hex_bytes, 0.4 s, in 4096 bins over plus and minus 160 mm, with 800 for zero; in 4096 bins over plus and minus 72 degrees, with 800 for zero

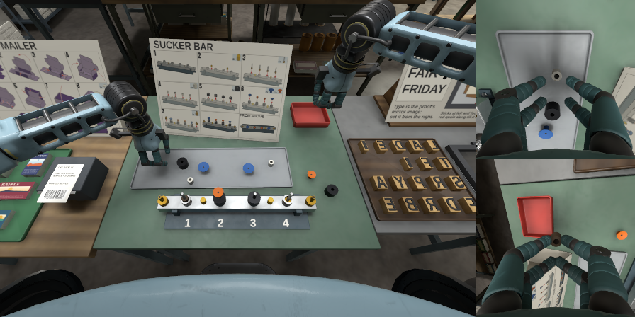R 246 393 451, 2 98 21, 0 21 -98, 11, tips 18 -12 130, 19 15 131, -19 6 128, -19 -6 128. L -244 515 335, 0 100 0, 0 0 100, 29, tips 19 22 131, 19 -22 131, -19 -22 131, -19 23 131. Base. Head 0 57. Camera 561, 0 84 54, 100 0 0

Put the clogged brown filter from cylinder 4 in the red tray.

99A56DC1084A7FF801FFF800800800800800800800800800800800800800800800800800800BDF800800800800800800800800800800800800800800800800800
